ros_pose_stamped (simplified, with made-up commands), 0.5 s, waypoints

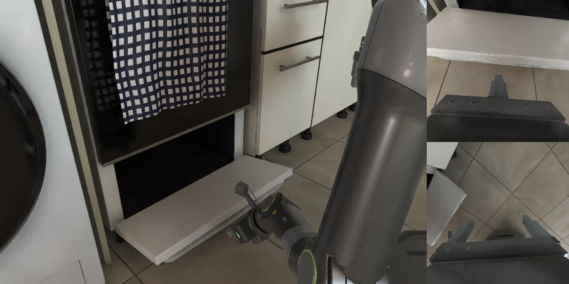R 598 35 464, 0 0 -100, 0 -100 0, 110. L 358 434 139, 48 48 -73, 71 -71 0, 0. Camera -303 452 768, 88 3 -48, 3 -100 -2
right_pose: {position: {x: 0.5984, y: 0.0354, z: 0.4636}, orientation: {x: 1.000, y: 0.000, z: -0.001, w: 0.001}}
right_gripper: {position: 0.1100}
left_pose: {position: {x: 0.3575, y: 0.4336, z: 0.1386}, orientation: {x: -0.859, y: -0.356, z: -0.339, w: 0.140}}
left_gripper: {position: 0.0000}

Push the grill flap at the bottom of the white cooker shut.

right_pose: {position: {x: 0.5985, y: 0.0356, z: 0.4636}, orientation: {x: 1.000, y: 0.000, z: 0.000, w: 0.000}}
left_pose: {position: {x: 0.3832, y: 0.4588, z: 0.1215}, orientation: {x: -0.859, y: -0.356, z: -0.339, w: 0.140}}
